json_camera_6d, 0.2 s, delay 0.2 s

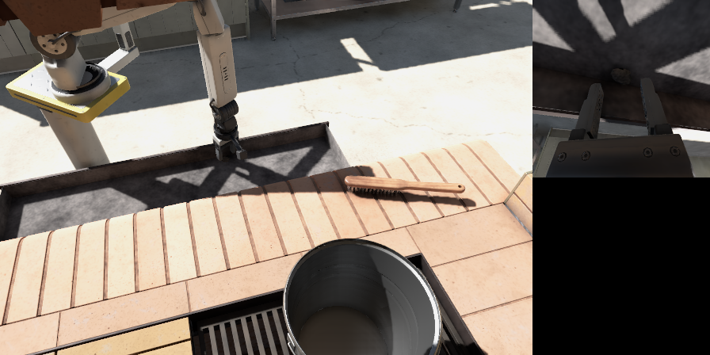R -125 -78 1185, -7 57 82, -77 49 -41, 40. Camera 879, -2 -66 -75
{"arm": {"position": [-0.125, -0.078, 1.185], "rotation": [0.635, 0.658, -0.405, -0.769, 0.489, -0.411], "gripper": 0.040}}

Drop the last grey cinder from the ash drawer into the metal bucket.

{"arm": {"position": [-0.127, -0.063, 1.212], "rotation": [0.635, 0.652, -0.414, -0.769, 0.489, -0.411], "gripper": 0.037}}
